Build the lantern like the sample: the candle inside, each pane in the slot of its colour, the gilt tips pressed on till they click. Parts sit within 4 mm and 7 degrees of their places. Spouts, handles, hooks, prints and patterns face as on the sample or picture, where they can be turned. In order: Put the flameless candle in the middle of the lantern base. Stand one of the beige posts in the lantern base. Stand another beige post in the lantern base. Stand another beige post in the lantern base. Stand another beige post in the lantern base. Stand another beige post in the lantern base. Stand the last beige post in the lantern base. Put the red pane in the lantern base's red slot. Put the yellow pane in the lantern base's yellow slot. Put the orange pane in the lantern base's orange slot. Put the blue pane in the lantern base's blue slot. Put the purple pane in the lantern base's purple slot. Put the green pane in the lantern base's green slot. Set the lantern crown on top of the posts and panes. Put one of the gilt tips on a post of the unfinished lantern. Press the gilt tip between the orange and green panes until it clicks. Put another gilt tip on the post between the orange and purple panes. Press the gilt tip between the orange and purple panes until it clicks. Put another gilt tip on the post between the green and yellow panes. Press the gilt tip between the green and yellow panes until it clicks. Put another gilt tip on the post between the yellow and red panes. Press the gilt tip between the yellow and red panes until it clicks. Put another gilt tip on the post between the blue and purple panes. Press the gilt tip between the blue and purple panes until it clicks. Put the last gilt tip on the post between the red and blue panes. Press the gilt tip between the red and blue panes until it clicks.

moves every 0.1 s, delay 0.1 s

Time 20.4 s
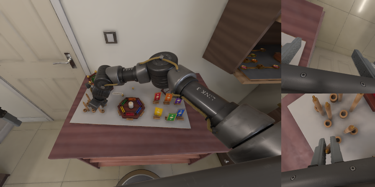C548 R434640347458589517537500593011e521561329 L367603297500600500401500486110e354507242

R545469509
R555476511
R561484512
R563489512
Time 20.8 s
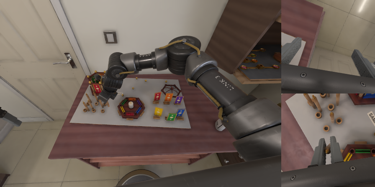C548 R451629350458589517537500593011e537550336 L367603297500600500401500486110e354507242

R563494512
R563498512
R563503512
R562508511
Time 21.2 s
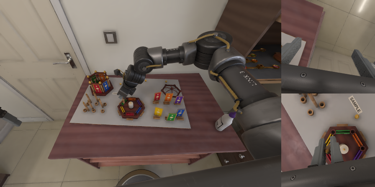C548 R475626355458589517537500593011e561548340 L367603297500600500401500486110e354507242

R556515510
R548522509e542511495
R533527506
R520527504
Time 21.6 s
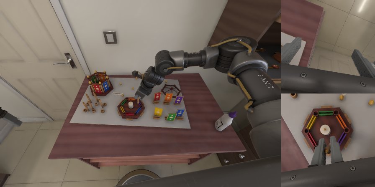C548 R496634358458589517537500593011e581552338 L366604297500600500401500486110e354508242

R509523502
R503515501
R501507500
hold
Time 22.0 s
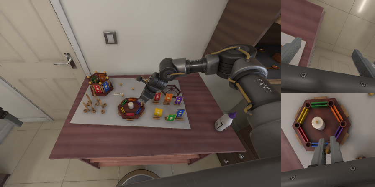C548 R500642359458589517537500593011e586557337 L367604297500600500401500486110e354508242

R500500500
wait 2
R500501500
R500502500
R500504499
